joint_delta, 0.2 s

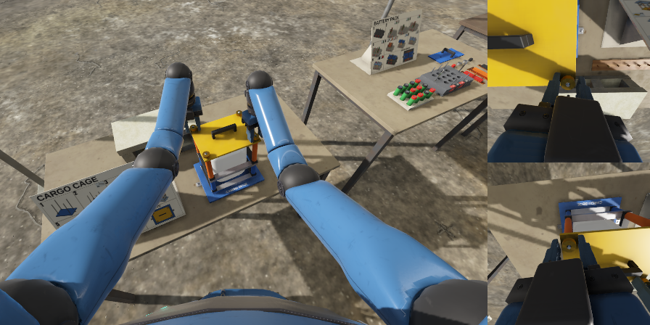R joints -16 50 59 0 -109 165, 669 -45 295, 0 0 -100, -53 85 0, 36. L joints -2 55 49 0 -103 -165, 716 198 293, 0 0 -100, -24 97 0, 36. Torso joints 714. Base. Head 0 54. Camera 103 0 910, 58 0 -81, 0 -100 0

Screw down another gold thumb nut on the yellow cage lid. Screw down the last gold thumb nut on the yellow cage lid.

R500501499500500285500 L499492514499498715500 B500500500
